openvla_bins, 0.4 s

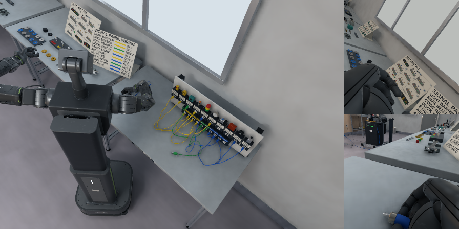R -386 -138 1796, -49 80 34, -78 -58 24, 6, tips 15 22 90, 15 45 93, 5 37 62, -8 33 56, -18 33 50. L -854 -402 1427, 75 -23 62, 58 70 -43, 14, tips 14 -21 91, 14 -58 91, 5 -37 62, -8 -33 56, -18 -33 50. Base. Camera 1390, 13 -60 -79

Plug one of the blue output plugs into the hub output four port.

128 128 128 128 128 128 0 129 136 125 130 122 123 128 128 125 128 128 126 128 129 126 128 128 128 128 128 128 45 128 128 128 128 128 128 128 128 128 128 128 128 128 128 128 128 128 128
